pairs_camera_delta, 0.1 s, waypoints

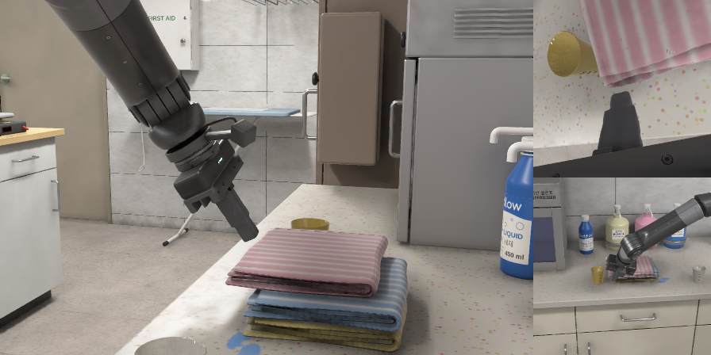R -26 73 838, 52 81 28, -24 45 -86, 0. Camera 278, 1 -98 -17

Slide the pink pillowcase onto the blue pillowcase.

position x=+22 y=+8 z=-29 rotation rx=+1.1 ry=+1.3 rz=-2.1
